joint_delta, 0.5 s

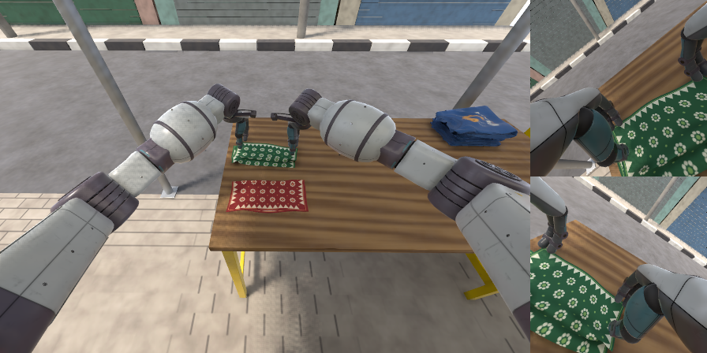R joints 89 30 -70 80 42 -73 55, 884 -114 847, -11 1 -99, 99 -11 -11, 39, tips 21 28 153, 30 88 155, 6 88 154. L joints 83 22 -53 70 39 -71 28, 926 102 846, -10 2 -99, -98 15 11, 39, tips 21 -28 153, 30 -88 155, 6 -88 155. Torso joints 458. Base. Head 0 48. Camera 205 0 1414, 67 0 -74, 0 -100 0

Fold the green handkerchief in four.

R498489500472510504484501t500500500 L505486498466505502486499t500500500i500500500m500500500 B500500500 E499500
